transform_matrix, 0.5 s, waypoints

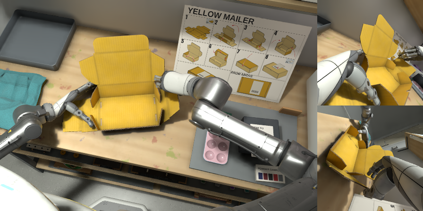R 597 -149 121, 53 11 -84, 2 99 14, 43, tips 14 21 134, 25 81 136, 7 80 136, -10 44 71. L 493 104 38, 0 -93 -38, -100 0 0, 104, tips 9 12 131, 29 -155 105, 7 -165 111, -19 -156 105. Base. Camera 101 -188 969, 43 7 -90, 20 -98 2
right matrix: -0.846 0.020 0.532 0.597 0.092 0.990 0.109 -0.149 -0.525 0.142 -0.840 0.121; gripper: 0.043; thumb: 0.014 0.021 0.134; index: 0.025 0.081 0.136; middle: 0.007 0.080 0.136; ring: -0.010 0.044 0.071
left matrix: 0.004 -1.000 0.004 0.493 -0.378 -0.005 -0.926 0.104 0.926 0.002 -0.378 0.038; gripper: 0.104; thumb: 0.009 0.012 0.131; index: 0.029 -0.155 0.105; middle: 0.007 -0.165 0.111; ring: -0.019 -0.156 0.105
base: 0.000 0.000 0.000

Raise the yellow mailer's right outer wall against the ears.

right matrix: -0.939 -0.099 0.329 0.588 -0.023 0.973 0.228 -0.156 -0.343 0.206 -0.916 0.111; gripper: 0.026; thumb: 0.015 0.029 0.134; index: 0.025 0.070 0.135; middle: 0.007 0.070 0.135; ring: -0.011 0.044 0.071
left matrix: 0.050 -0.991 0.122 0.491 -0.372 -0.132 -0.919 0.141 0.927 0.001 -0.376 0.049; thumb: 0.007 0.027 0.126; index: 0.028 -0.155 0.104; middle: 0.005 -0.166 0.111
